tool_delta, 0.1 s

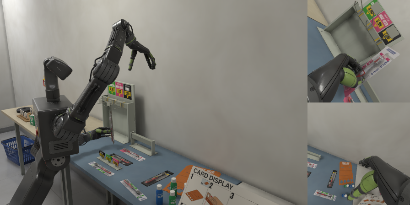R -67 211 1483, 0 100 0, 89 0 45, 96, tips 15 -12 123, 21 106 124, 4 106 125, -13 107 122, -28 104 102. L -318 725 1978, 100 -8 -1, -2 -5 -100, 17, tips 16 -30 125, 21 -63 126, 4 -61 125, -12 -58 122, -27 -58 109. Base. Camera 863, 0 26 97, 100 1 0

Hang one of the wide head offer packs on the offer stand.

R500500500500500500500 L507445442531497512485t499495499i500503499m500501499r499502499l500499500 B500500500
